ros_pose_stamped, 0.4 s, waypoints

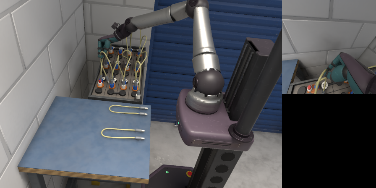R 553 -369 157, 25 44 -86, 87 -50 0, 0, tips 15 37 125, 17 52 126, 7 45 63, -10 43 56, -22 42 51. Base. Camera 332 763 792, -2 -79 -61, -100 -5 9
pose: {position: {x: 0.5527, y: -0.3687, z: 0.1572}, orientation: {x: -0.837, y: -0.482, z: -0.225, w: 0.131}}
gripper: {position: 0.0000}
thumb: {thumb_x: 0.0154, thumb_y: 0.0368, thumb_z: 0.1254}
index: {index_x: 0.0165, index_y: 0.0521, index_z: 0.1257}
middle: {middle_x: 0.0065, middle_y: 0.0447, middle_z: 0.0629}
ring: {ring_x: -0.0101, ring_y: 0.0427, ring_z: 0.0559}
little: {little_x: -0.0217, little_y: 0.0416, little_z: 0.0506}
base: {forward: 0.0000, left: 0.0000, turn_left: 0.000}

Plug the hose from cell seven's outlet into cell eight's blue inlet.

pose: {position: {x: 0.5592, y: -0.3702, z: 0.1707}, orientation: {x: -0.837, y: -0.482, z: -0.225, w: 0.131}}
thumb: {thumb_x: 0.0161, thumb_y: 0.0559, thumb_z: 0.1190}
index: {index_x: 0.0191, index_y: 0.0354, index_z: 0.1196}
middle: {middle_x: 0.0066, middle_y: 0.0446, middle_z: 0.0628}
ring: {ring_x: -0.0101, ring_y: 0.0435, ring_z: 0.0556}
little: {little_x: -0.0213, little_y: 0.0416, little_z: 0.0505}
